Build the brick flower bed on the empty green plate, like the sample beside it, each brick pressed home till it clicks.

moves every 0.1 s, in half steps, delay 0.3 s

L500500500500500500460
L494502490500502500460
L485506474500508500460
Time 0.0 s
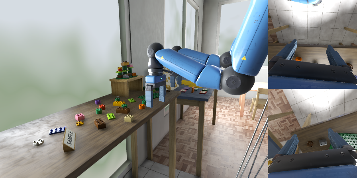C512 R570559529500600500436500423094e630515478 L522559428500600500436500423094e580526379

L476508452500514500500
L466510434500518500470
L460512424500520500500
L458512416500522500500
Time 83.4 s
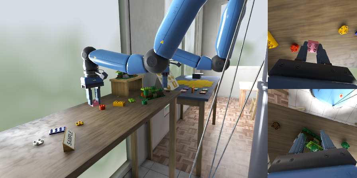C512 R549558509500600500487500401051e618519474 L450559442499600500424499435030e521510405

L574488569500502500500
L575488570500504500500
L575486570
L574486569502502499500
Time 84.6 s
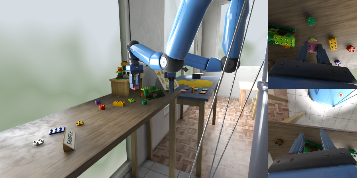C512 R558564508500600500477500403051e626520469 L500551489499600499421499439030e538511421

L532512528500502500500
L516510512
L504502503
hold
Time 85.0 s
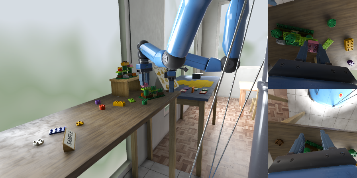C512 R558564508500600500477500403051e626520469 L514551501500600500420500440030e542508428

hold
hold
hold
L498504501
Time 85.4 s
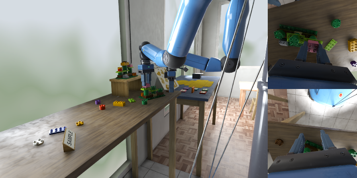C512 R558564508500600500477500403051e626520469 L516552503500600500419500441030e542508429

L497508499
L497508499
L499510498
L501514497
L501522497
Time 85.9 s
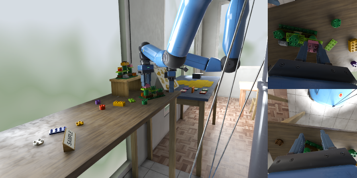C512 R558564508500600500477500403051e626520469 L516553503500600500419500441030e542507429

L501522497
hold
hold
L502508499
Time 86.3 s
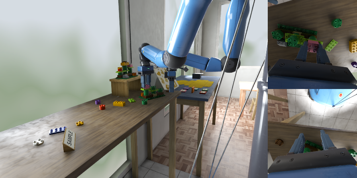C512 R558564508500600500477500403051e626520469 L516554503500600500419500441030e542508429

L500500500500500500520
hold
hold
hold
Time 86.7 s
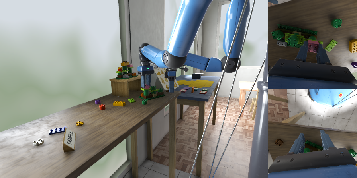C512 R558564508500600500477500403051e626520469 L516554503500600500419500441030e542508429

hold
L500498500
L500494500
L500476500
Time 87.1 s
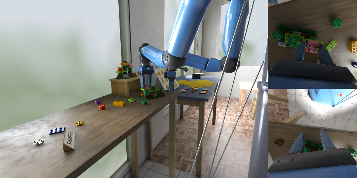C512 R558564508500600500477500403051e626520469 L516554503500600500419500441050e542508428

R498500496 L498458496
R483498486500504500500 L486458483
R462496473500510500500 L472466465500498500500
R438496459500514500500 L455482443499494498500
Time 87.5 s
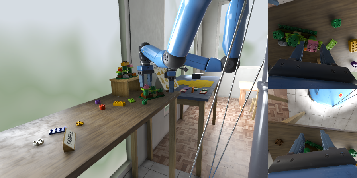C512 R558564508500600500477500403051e626520469 L516552503500600500419500441050e542508429

R421496448500516500500 L440498424499492498500
R413498441500518500500 L433508416500492500500
R411500437500520500500 L433512416500492500500
R413498438499520503500 L436512417498492501500
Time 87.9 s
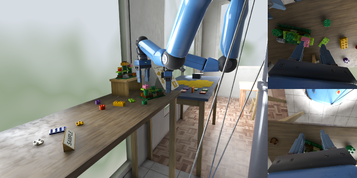C512 R550564503500600500470500405051e621519471 L510545496500600500421500439050e540509425

R414498440499520503500 L436510417498492501500
R418502442498520501500 L436510417498492501500
R424504448498518501500 L434510418500492500500
R441506459498514501500 L433512416500494500500
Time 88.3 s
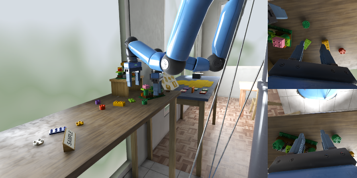C512 R530563489500600501457501410051e607518473 L495547477500600500425501434050e538513414

R459506472500508500500 L433510416498494501500
R481504486 L433510416498492501500
L436510417499492503500
R501500502499500503500 L437510418499492503500
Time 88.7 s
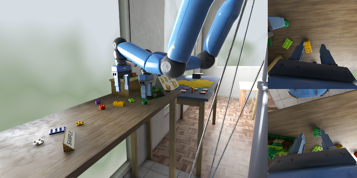C512 R514564478501600500445500417051e593513472 L480549458501600501428501430050e536515406

L437512418498492501500
L433510416500492500500
L431510417500492500500
L433512416498492501500
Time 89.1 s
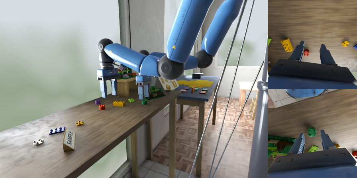C512 R511565476500600500444500417051e591512471 L465552439500600500433500426050e532515401

L433512416498492501500
L434510418498492501500
L434508418499492503500
L434510418499492503500
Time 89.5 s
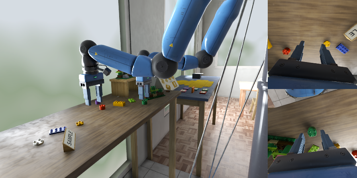C512 R511565476500600500444500417051e591513471 L450555420500600500437501422050e525513397

L434510418500492500500
L433510416500492500500
L434512418498492501500
L440518424498494501500
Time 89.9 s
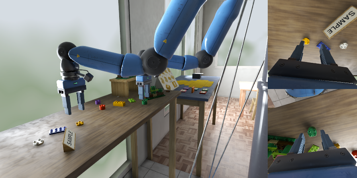C512 R511565476500600500444500417051e591513471 L435557402500600500442500418050e514508392

L446522431499494503500
L459524450
L474520469500496500500
L488510486500498500500
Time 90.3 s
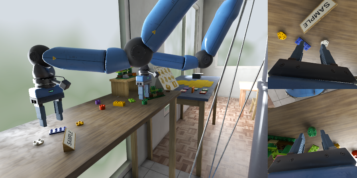C512 R511565476500600500444500417051e591513471 L421561383501600500447501415050e501500385

L496502497
hold
hold
hold
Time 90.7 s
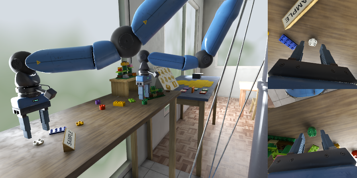C512 R511565476500600500444500417051e591513471 L414565375500600500449501414050e493493381

R502512499
R502526499
R503530501
R501524502
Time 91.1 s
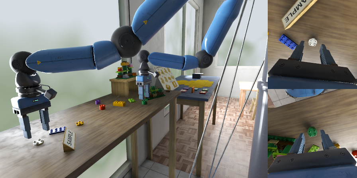C512 R511565476500600500444500417051e591513471 L415565375500600500449500414050e493493381

R501516502
R500508500
R502504499
hold
